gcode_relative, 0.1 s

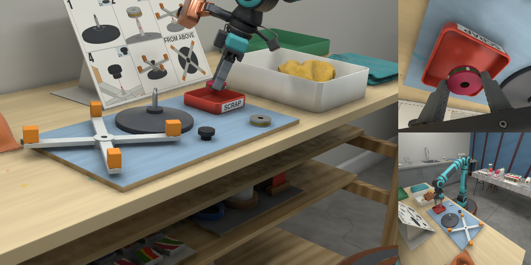R 582 -159 73, 34 5 -94, -14 99 1, 47. Camera 456 1260 466, 11 -93 -34, -99 -13 5

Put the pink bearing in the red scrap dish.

G91 G1 X-0.2 Y-0.2 Z-7.7 A0.0 B0.0 C0.0 S37.5
